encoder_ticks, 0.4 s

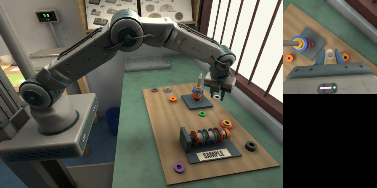R joints 6 56 14 62 3 48 -47, 778 62 116, 25 24 -94, 71 -70 1, 33. Torso joints 513. Base. Camera 414 -494 521, 1 84 -54, 100 -6 -7
2118,2682,2206,2752,2088,2597,1509,33,513,0,0,2048

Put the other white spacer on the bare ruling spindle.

2009,2566,2111,2821,2091,2586,1785,23,512,0,0,2048
